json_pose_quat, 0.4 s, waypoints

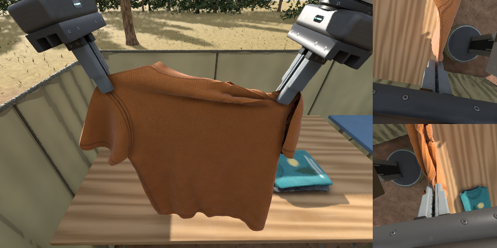R 400 -169 1269, 6 27 -96, 100 -7 5, 4. L 417 127 1284, 3 -28 -96, -100 5 -4, 2. Base. Head -1 36. Camera 138 -1 1400, 81 -2 -59, -2 -100 0
{"right": {"position": [0.400, -0.169, 1.269], "rotation": [0.078, -0.721, -0.679, -0.117], "gripper": 0.004}, "left": {"position": [0.417, 0.127, 1.284], "rotation": [0.086, 0.682, -0.718, 0.111], "gripper": 0.002}, "base": [0.000, 0.000, 0.000], "head": [-0.019, 0.627]}

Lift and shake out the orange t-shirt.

{"right": {"position": [0.357, -0.151, 1.262], "rotation": [0.093, -0.713, -0.691, -0.075], "gripper": 0.006}, "left": {"position": [0.366, 0.146, 1.285], "rotation": [0.098, 0.690, -0.713, 0.072], "gripper": 0.000}, "head": [-0.018, 0.629]}
